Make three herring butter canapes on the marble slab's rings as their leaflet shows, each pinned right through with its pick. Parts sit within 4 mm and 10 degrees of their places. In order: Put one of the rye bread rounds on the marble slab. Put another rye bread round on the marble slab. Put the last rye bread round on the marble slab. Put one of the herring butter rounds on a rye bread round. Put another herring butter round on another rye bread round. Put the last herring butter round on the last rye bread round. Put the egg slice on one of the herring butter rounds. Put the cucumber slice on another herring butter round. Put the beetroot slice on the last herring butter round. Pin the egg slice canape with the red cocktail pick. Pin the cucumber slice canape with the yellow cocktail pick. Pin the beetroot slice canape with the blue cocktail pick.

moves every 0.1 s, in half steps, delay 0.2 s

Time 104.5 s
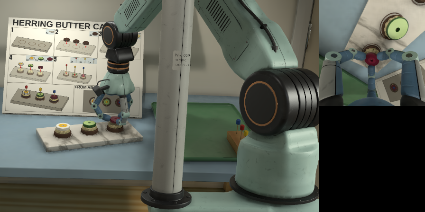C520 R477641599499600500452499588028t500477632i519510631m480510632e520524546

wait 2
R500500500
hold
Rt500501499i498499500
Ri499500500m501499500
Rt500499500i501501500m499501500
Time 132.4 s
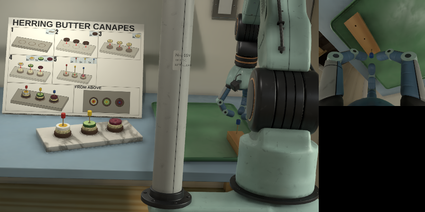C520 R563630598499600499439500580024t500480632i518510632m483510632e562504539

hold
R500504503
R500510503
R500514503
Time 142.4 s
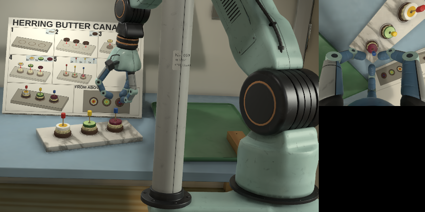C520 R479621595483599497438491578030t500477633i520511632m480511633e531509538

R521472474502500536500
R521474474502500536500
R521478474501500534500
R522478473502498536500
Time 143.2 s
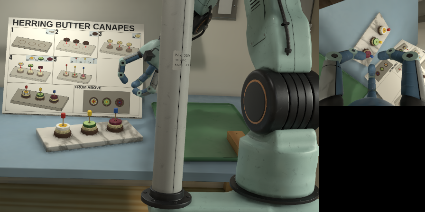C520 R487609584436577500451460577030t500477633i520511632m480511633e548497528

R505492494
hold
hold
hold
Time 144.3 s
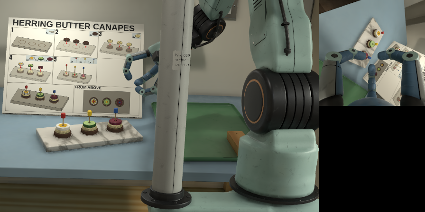C520 R488607582430571500455455577030t500477633i520511632m480511633e550497528

done
